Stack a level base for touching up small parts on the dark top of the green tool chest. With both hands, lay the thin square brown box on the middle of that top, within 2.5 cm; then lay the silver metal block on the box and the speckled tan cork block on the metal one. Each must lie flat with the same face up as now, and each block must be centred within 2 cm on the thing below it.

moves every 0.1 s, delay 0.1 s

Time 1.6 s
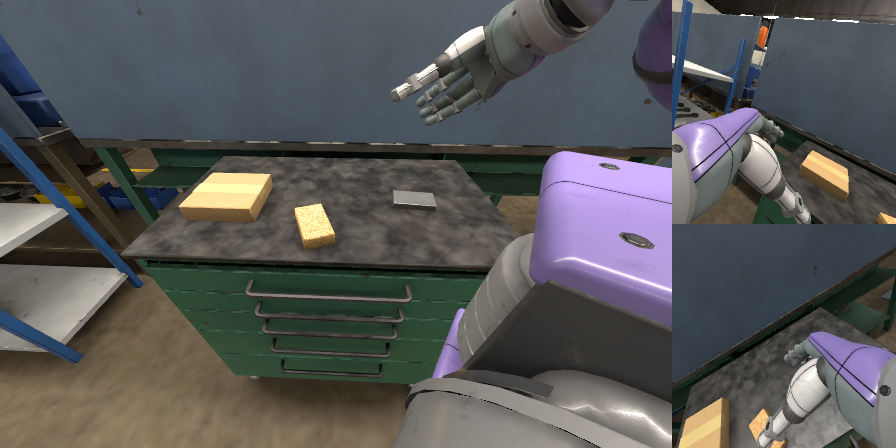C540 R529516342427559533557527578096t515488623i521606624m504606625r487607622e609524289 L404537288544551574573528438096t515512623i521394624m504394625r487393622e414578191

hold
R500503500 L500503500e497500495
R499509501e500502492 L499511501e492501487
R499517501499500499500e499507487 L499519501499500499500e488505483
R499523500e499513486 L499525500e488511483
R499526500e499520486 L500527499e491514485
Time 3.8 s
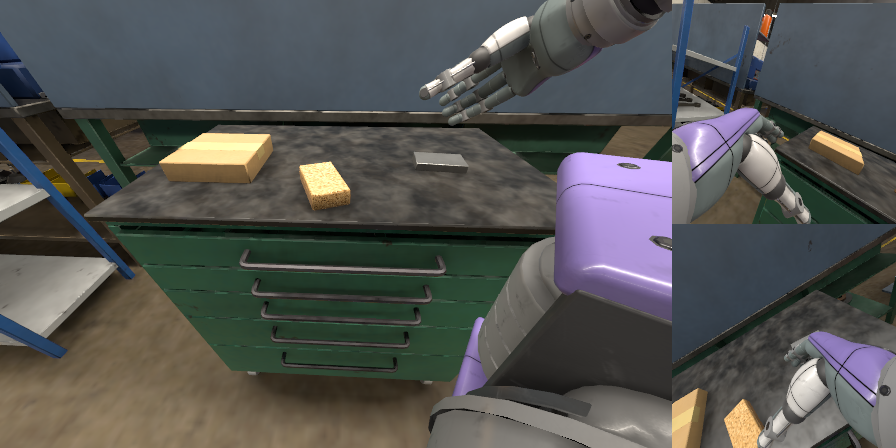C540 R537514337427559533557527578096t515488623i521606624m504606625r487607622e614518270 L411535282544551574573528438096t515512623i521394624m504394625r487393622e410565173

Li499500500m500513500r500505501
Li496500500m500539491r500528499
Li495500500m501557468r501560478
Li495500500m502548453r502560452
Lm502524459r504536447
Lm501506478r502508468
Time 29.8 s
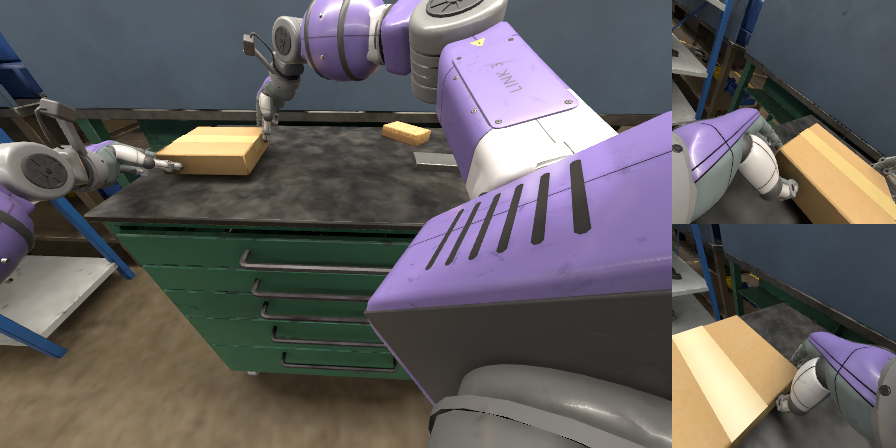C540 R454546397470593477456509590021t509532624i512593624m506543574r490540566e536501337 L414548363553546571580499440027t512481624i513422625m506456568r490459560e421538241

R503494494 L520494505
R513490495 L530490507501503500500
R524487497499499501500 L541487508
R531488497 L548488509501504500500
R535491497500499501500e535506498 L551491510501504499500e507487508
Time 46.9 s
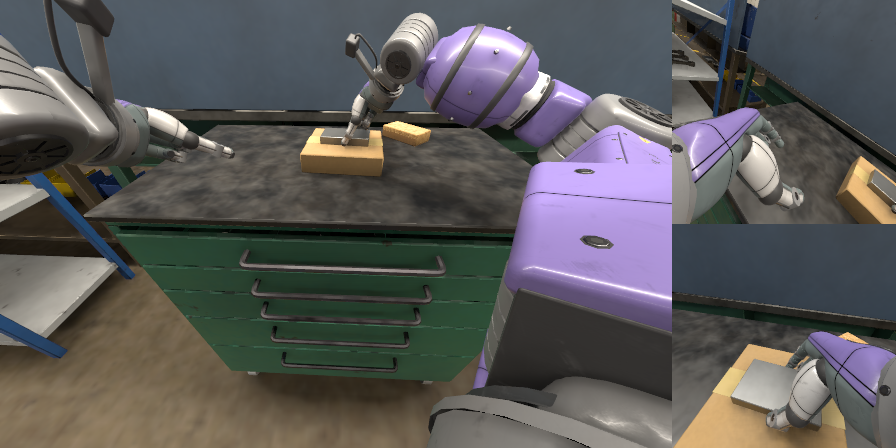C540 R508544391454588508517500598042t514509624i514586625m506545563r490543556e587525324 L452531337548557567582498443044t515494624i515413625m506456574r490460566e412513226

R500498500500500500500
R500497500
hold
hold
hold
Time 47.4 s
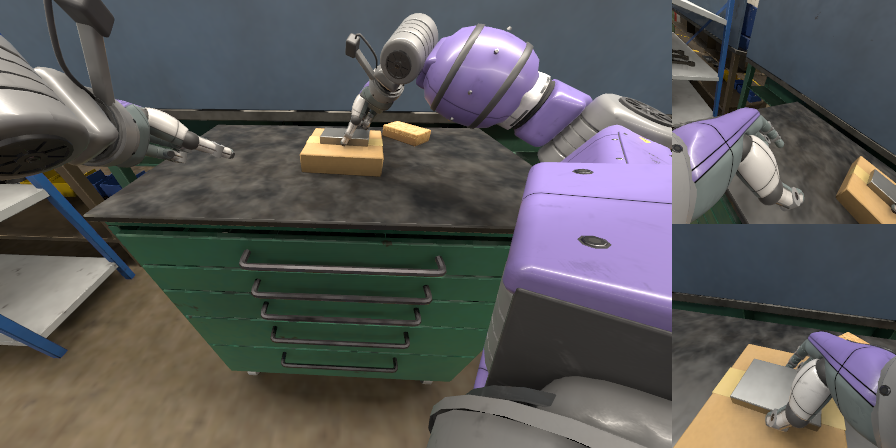C540 R508544391454588508517500598042t514509624i514586625m506545563r490543556e587525324 L452531337548557567582498443044t515494624i515413625m506456574r490460566e412513226

hold
R500500500t503530495i504470496
Rt501514499i502486500
R500500499t500499500i499500500
Ri499501500
Rt500498500i500501500
Rt500498500i500501500
Rt500496500i500503500
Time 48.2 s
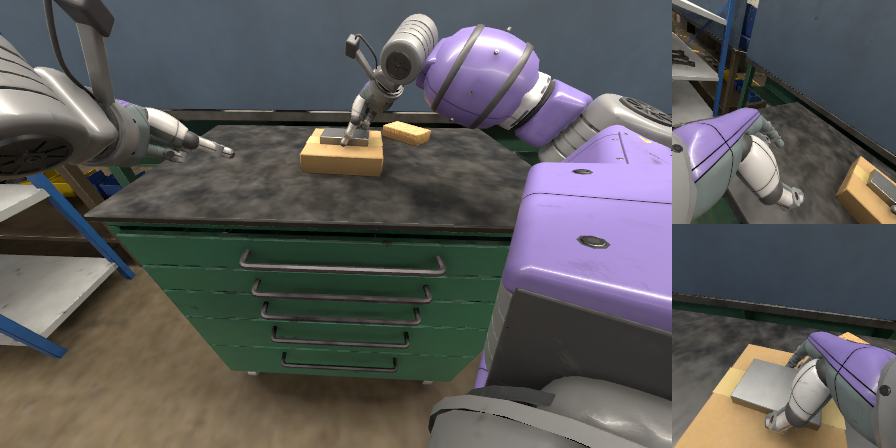C540 R508544391454588508517500598046t514506624i514589625m506545563r490543556e587525324 L452531337548557567582498443044t515494624i515413625m506456574r490460566e412513226

Rt501490500i501510500m500499505r500498504
Rt501488500i501512500m500498507r500497506
Rt501491500i501507500m500498508r500498507
Rm500500506r500499506
R501490501i500498500m500501505r500500504
R502477502r500500503
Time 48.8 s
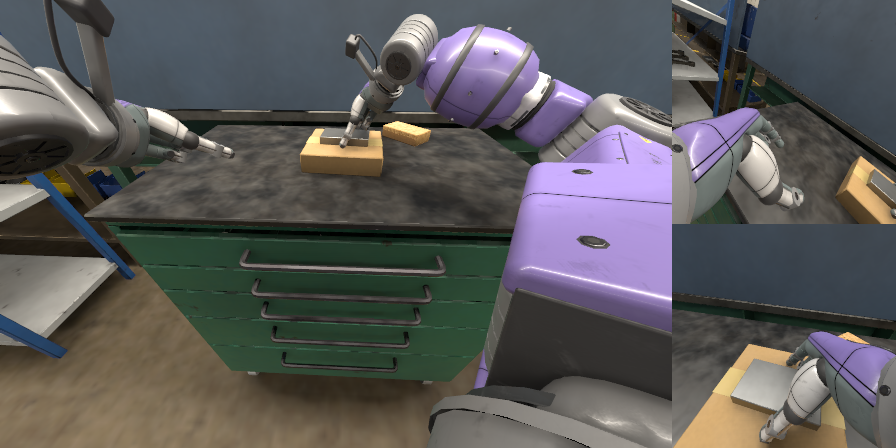C540 R508544391454588508517500598063t515494625i515600625m506543572r490541564e587525324 L452531337548557567582498443044t515494624i515413625m506456574r490460566e412513226

R511472508500504500500
R524476518500510499500
R534485526500514499500
R538495530500515499500
R540502530500515499500
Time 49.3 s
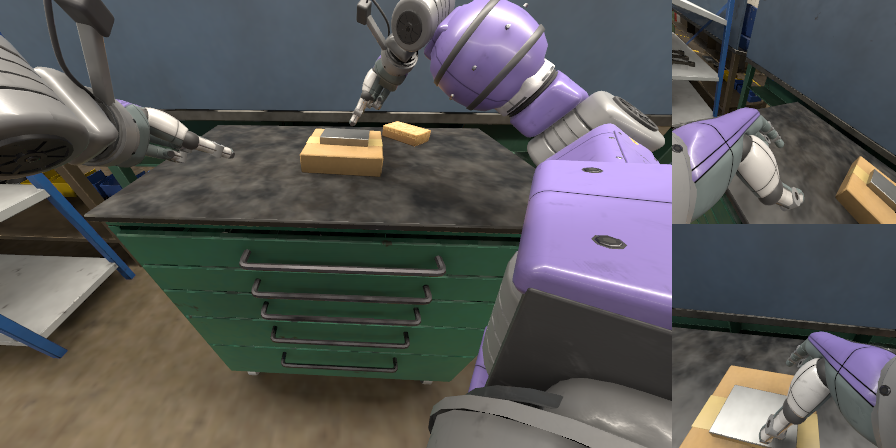C540 R517533398456589513529500596063t515494625i515599625m506544574r490541566e584525326 L452531337548557567582498443044t515494624i515413625m506456574r490460566e412513226

R541504531500516499500
R540505531500516499500
R539505531500516499500
R539507531500516499500
R539509531500517499500
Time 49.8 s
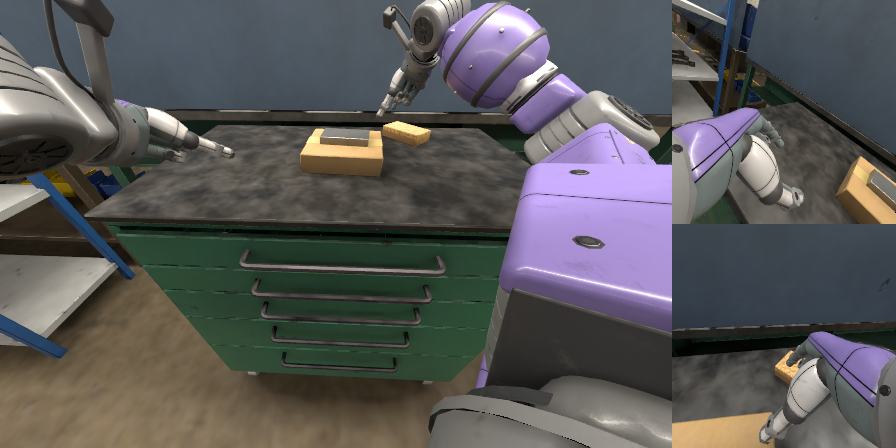C540 R537535414462589524554500584063t515494625i515599625m506544574r490541566e583525327 L452531337548557567582498443044t515494624i515413625m506456574r490460566e412513226

R534514527500516499500
R529520523501515499500
R520522515501512499500
R511521509500509499500
R505515504
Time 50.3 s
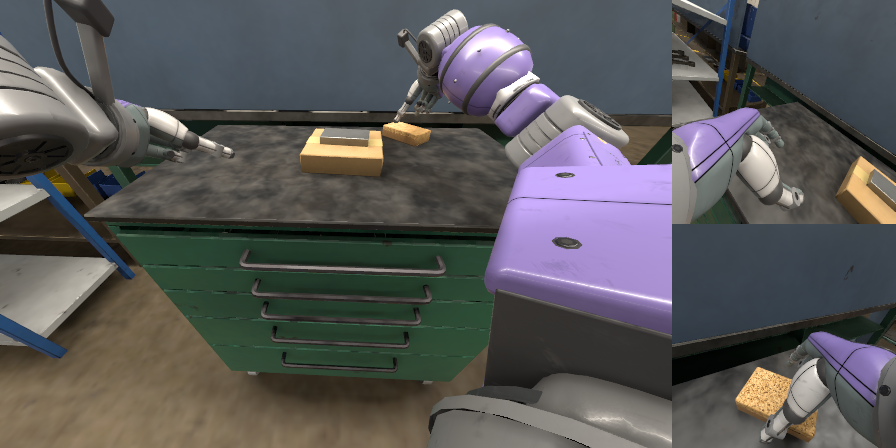C540 R554543427470590533574500568063t515494625i514599625m506544574r490541566e579527330 L452531337548557567582498443044t515494624i515413625m506456574r490460566e412513226

hold
hold
hold
hold
hold
hold
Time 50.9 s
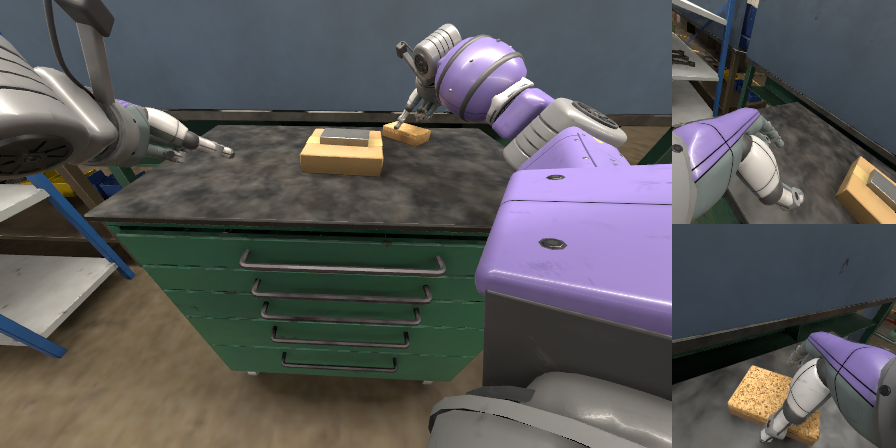C540 R555546429472590533576500565063t515494625i514599625m506544574r490541566e579527330 L452531337548557567582498443044t515494624i515413625m506456574r490460566e412513226

R499500501
hold
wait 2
R500501500
R500503500500501500500
R501505499
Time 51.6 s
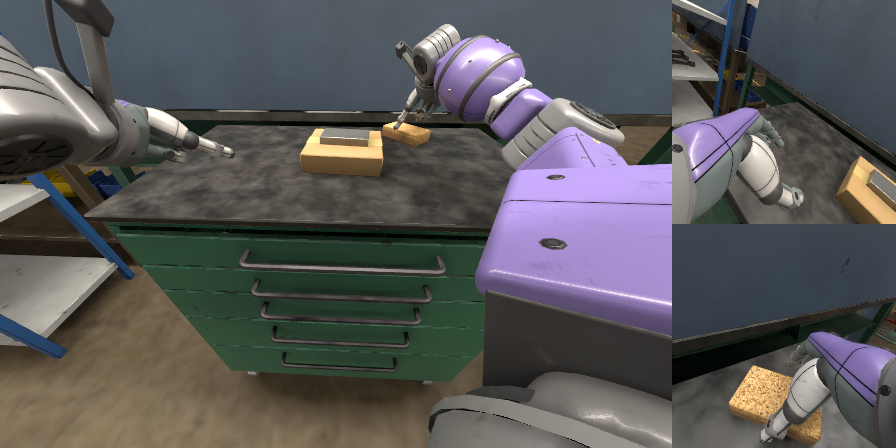C540 R555547429472590533576500564063t515494625i514599625m506544574r490541566e578528330 L452531337548557567582498443044t515494624i515413625m506456574r490460566e412513226

R501506499
R501506500
R500506500
R500506500
R500506500
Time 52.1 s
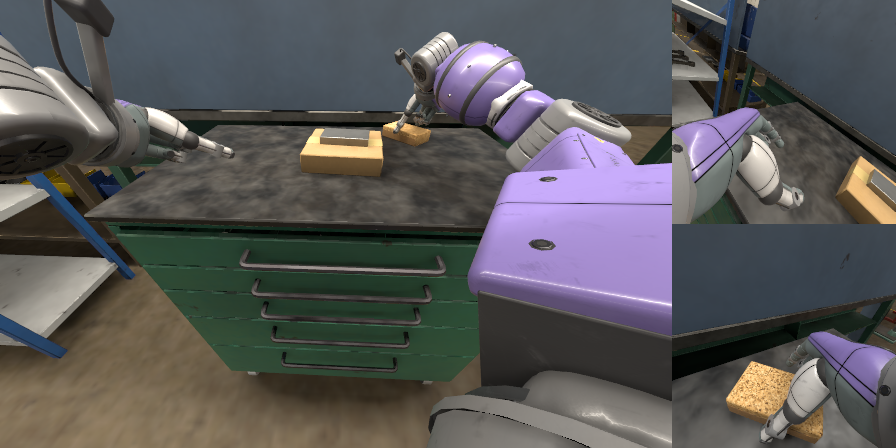C540 R555550429472590534577500564063t515494625i514599625m506544574r490541566e580527329 L452531337548557567582498443044t515494624i515413625m506456574r490460566e412513226

R501506500500500501500
R500504500
hold
hold
R500500500
Rt500501500i501498500
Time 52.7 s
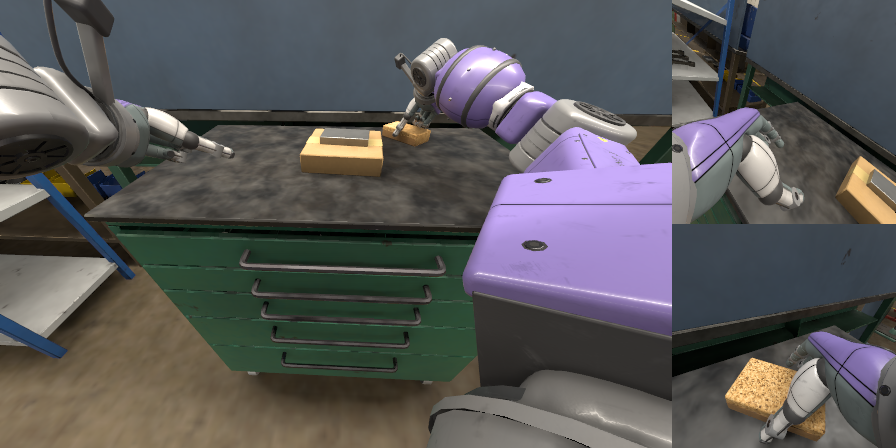C540 R555552429472590534577500564060t515495625i515596625m506544574r490541566e580527329 L452531337548557567582498443044t515494624i515413625m506456574r490460566e412513226

Rt500504500i501494500
Rt500504500
Rt500504500i500494500
Rt500504500i500494500
Rt500504500i500494500
Rt500504500i500494500
Rt500503500i500494500
Rt500503500i500494500
Ri500496500
Rt500508500i500493500m500500498r500500498
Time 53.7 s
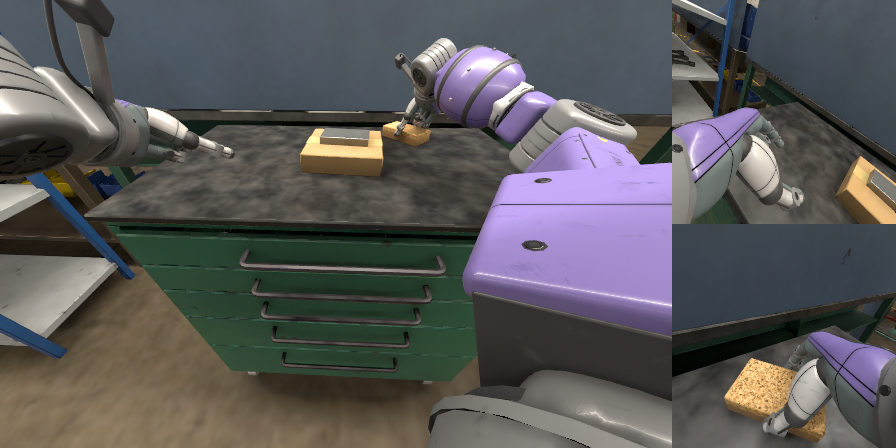C540 R555552429472590534577500564048t515502625i515585625m506544574r490541566e580527329 L452531337548557567582498443044t515494624i515413625m506456574r490460566e412513226

Rt500514501i500488500m500500497r500500497
Rm500500497
R500491500t501514500i501486499m500500497r500500497
R500479500500499500500m500500497r500500497
R499465499500497500500m500500497
R496457497500495500500t500514500m500500497r500501497
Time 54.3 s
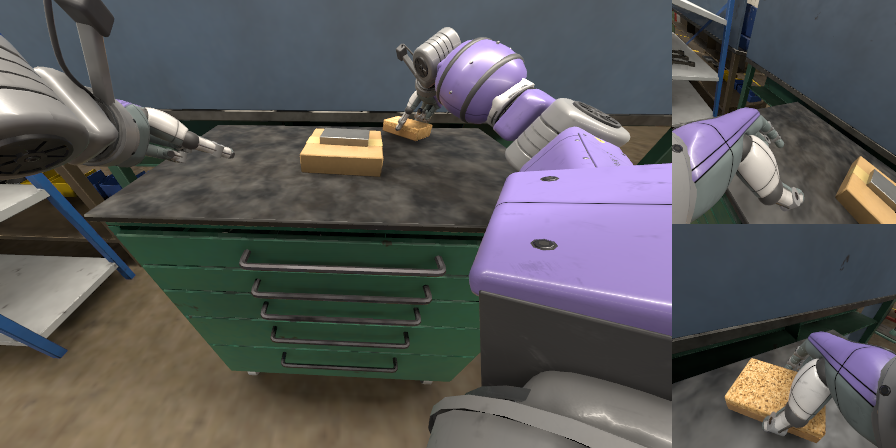C540 R555546429471590533576500565046t515503625i515584625m506544569r490541561e579527330 L452531337548557567582498443044t515494624i515413625m506456574r490460566e412513226

R487457490500492500500
R476463483500489500500m500500497r500501497
R467475475501486499500
R461487470501484500500m500500497r500501497
R460497469500484500500
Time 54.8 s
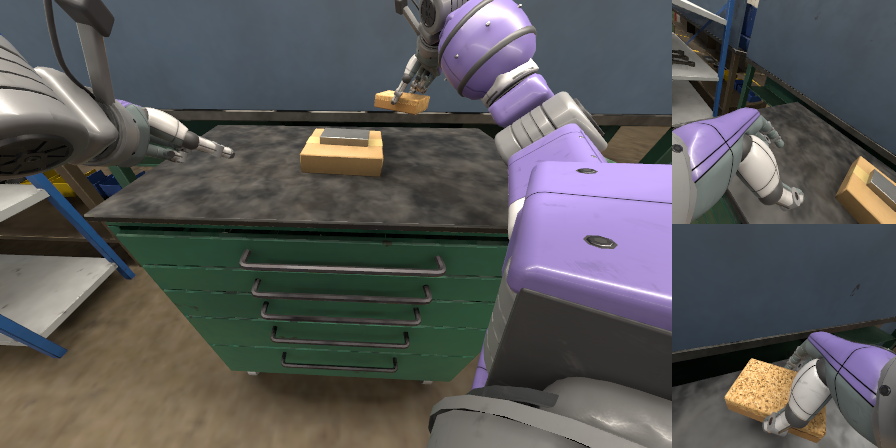C540 R544528420466590528563499578046t515503625i515584625m506544565r490542557e576527332 L452531337548557567582498443044t515494624i515413625m506456574r490460566e412513226

R459500469499484500500
R457501468499484500500m500501499
R457501468499484501500
R458501469499484501500
R460502470499484500500
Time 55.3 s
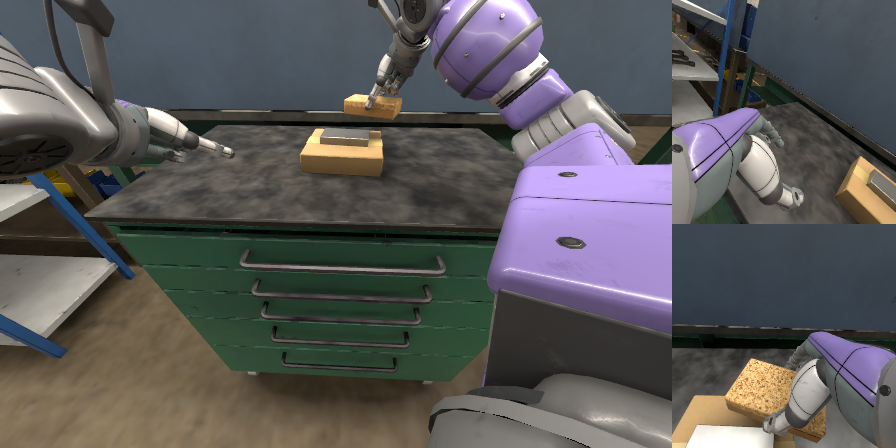C540 R523528404460590518539499592046t515503625i515584625m506545563r490543556e580526329 L452531337548557567582498443044t515494624i515413625m506456574r490460566e412513226

R464505473500485500500
R473508479500488501500
R483512487499491501500
R492513494499493500500
R498510499
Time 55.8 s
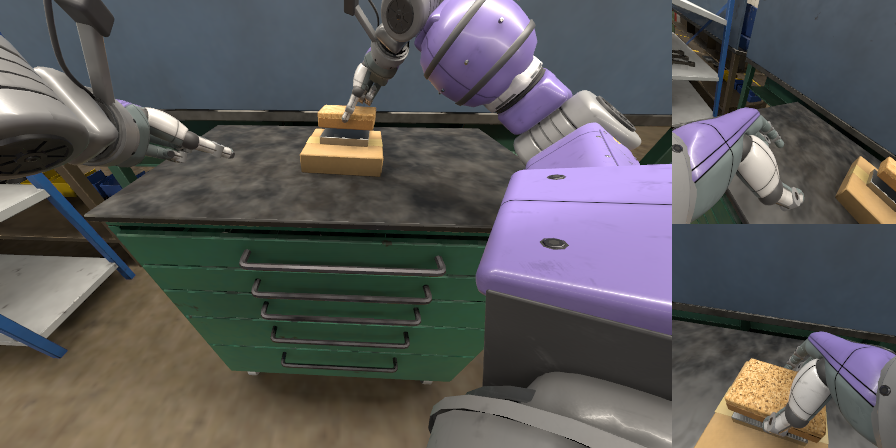C540 R509531392457590508519500598046t515503625i515584625m506545563r490543556e581526329 L452531337548557567582498443044t515494624i515413625m506456574r490460566e412513226

hold
R500500500500500501500
hold
hold
hold
R501502500
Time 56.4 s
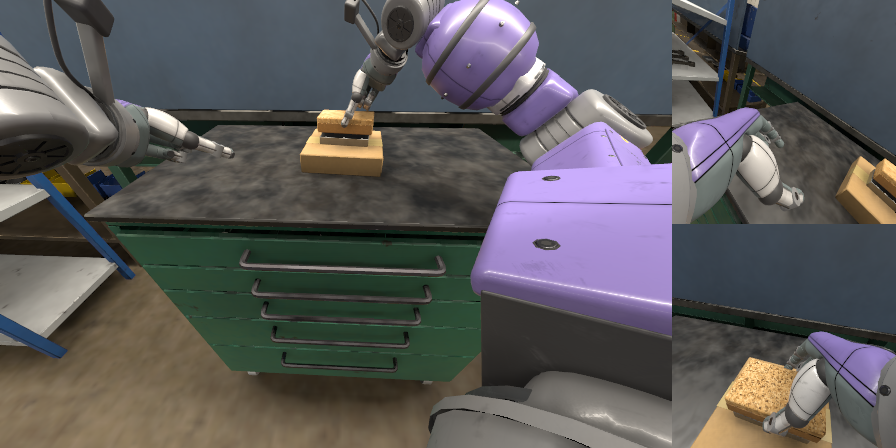C540 R508533392456590507516500599046t515503625i515584625m506545563r490543556e582525328 L452531337548557567582498443044t515494624i515413625m506456574r490460566e412513226

R500504501
R500505501
R500506500
R500506500
R500506500
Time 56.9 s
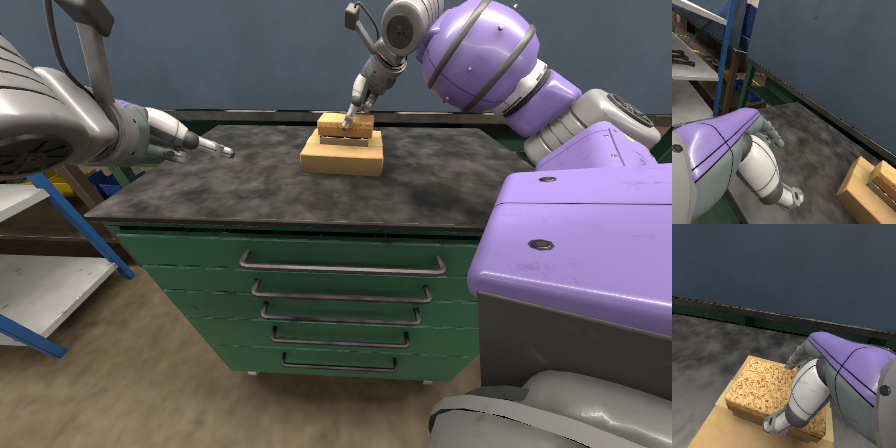C540 R508536392456590507517500599046t515503625i515584625m506545563r490543556e584525327 L452531337548557567582498443044t515494624i515413625m506456574r490460566e412513226

R500506500
R500500500
hold
hold
hold
